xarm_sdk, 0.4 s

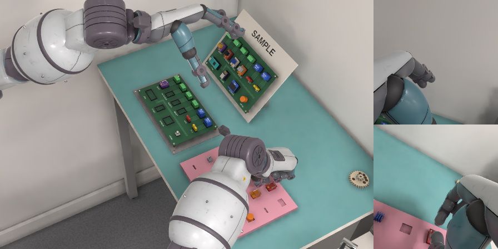R 763 -482 863, 4 2 -100, 85 -52 3, 4, tips 24 40 133, 27 75 135, 9 54 93. L 709 -326 1266, 21 -72 -66, -97 -10 -21, 119, tips 21 14 152, 30 -130 154, 6 -130 154. Base. Camera 35 -747 1988, 51 38 -77, 60 -80 0
right.set_servo_cartesian([763.3, -481.9, 863.2, 178.5, -2.2, 58.4])
right.set_gripper_position(28)
right.move_thumb(23.9, 40.4, 132.9)
right.move_index(26.9, 75.2, 135.5)
right.move_middle(8.8, 54.3, 92.6)
left.set_servo_cartesian([709.1, -326.1, 1265.8, -162.5, -46.2, -97.0])
left.set_gripper_position(850)
left.move_thumb(21.4, 13.5, 151.9)
left.move_index(29.9, -129.6, 153.6)
left.move_middle(5.8, -130.1, 154.5)
base.move(0.0, 0.0, 0.0)

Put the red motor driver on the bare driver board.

right.set_servo_cartesian([761.3, -490.4, 851.5, 178.4, -2.1, 58.4])
right.set_gripper_position(25)
right.move_thumb(24.0, 41.2, 132.9)
right.move_index(26.9, 75.2, 135.4)
right.move_middle(8.8, 54.1, 92.1)
left.set_servo_cartesian([709.4, -325.8, 1265.8, -162.5, -46.3, -97.0])
left.move_thumb(21.3, 13.5, 151.9)
left.move_index(30.0, -129.5, 153.6)
base.move(0.1, 0.0, 0.0)
